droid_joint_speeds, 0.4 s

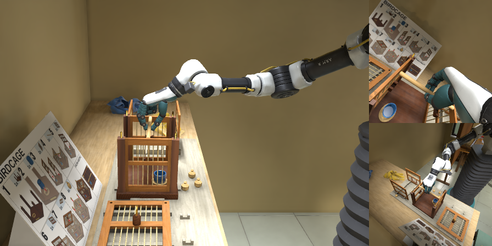R joints 9 56 83 34 -52 32, 487 -627 217, 16 -7 -98, 85 -50 18, 7, tips 16 36 124, 23 58 125, 7 58 124, -10 43 56, -22 41 51. Torso joints 446. Base. Camera 1011 296 621, -55 -76 -34, -82 57 5

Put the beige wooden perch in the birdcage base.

[0.04, -0.21, -0.24, -0.10, 0.19, -0.17, 1.00, 0.000, 0.000, 0.000, 0.000, 0.000, 0.000, 0.000, 0.000, 0.000, 0.000, 0.000, 0.000, 0.000, 0.000, 0.000, 0.000, 0.000, 0.000, 0.000]
